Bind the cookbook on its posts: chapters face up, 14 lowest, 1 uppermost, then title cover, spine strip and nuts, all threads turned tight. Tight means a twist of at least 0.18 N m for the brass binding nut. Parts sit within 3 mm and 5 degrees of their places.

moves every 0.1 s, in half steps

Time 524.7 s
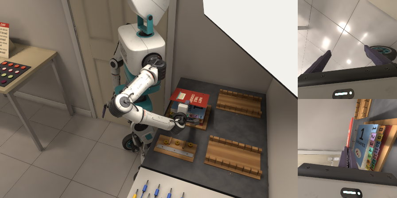C541 R556718490533525591492597477003e471660422 L407868601468594488588534535128e436729615

hold
hold
R503518501e516502492
R503536501502500499500e530502483
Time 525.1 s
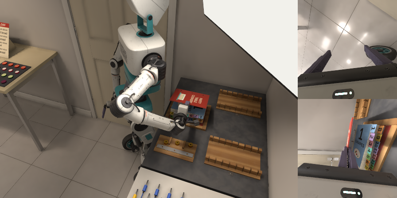C541 R556720490533525591492597477003e473660421 L407868601468594488588534535128e436729614

R503538501e534502483
R502532499e532498484
R500530500e531496485
R500528500e530498488
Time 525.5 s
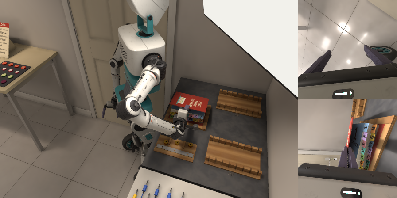C541 R556727490533524591492597478003e480661417 L407868601468594488588534535128e435729615

R501518502e518498491
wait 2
R500500500500500500540
R500500500500500500540
R500500500500500500540
